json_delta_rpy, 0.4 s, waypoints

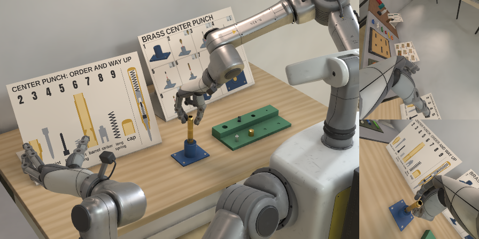R 588 -13 138, -1 -2 -100, 91 41 -1, 21, tips 15 32 134, 26 69 136, 7 69 136, -11 44 71. L 398 492 362, 91 -40 7, -41 -90 12, 104, tips 9 10 133, 25 -112 135, 6 -113 135, -11 -113 131. Base. Camera -580 886 1072, 68 -50 -54, -60 -80 -1

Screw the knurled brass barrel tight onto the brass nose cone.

{"right": {"position": {"x": 1.9, "y": 0.0, "z": -0.5}, "rotation": {"roll": 1.3, "pitch": 0.0, "yaw": 30.5}, "thumb": {"thumb_x": 0.3, "thumb_y": 0.1, "thumb_z": 0.0}, "index": {"index_x": 0.0, "index_y": -0.1, "index_z": 0.0}, "middle": {"middle_x": 0.0, "middle_y": -0.1, "middle_z": 0.0}, "ring": {"ring_x": 0.0, "ring_y": -0.3, "ring_z": -0.8}}, "left": {"position": {"x": 0.3, "y": 0.3, "z": -0.2}, "rotation": {"roll": 0.0, "pitch": 0.0, "yaw": 0.1}}}
